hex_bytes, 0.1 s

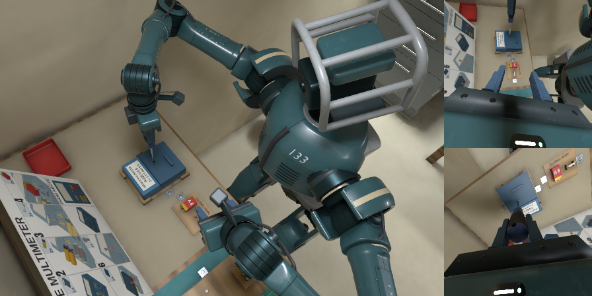R -125 753 495, 1 100 -1, 41 -1 -91, 33. L 47 673 261, -29 71 64, 91 1 41, 52. Base. Camera 970, 8 85 52, 100 -10 0

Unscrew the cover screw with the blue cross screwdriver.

8077F78007FA7F977EFF280080080080080080087F800800800
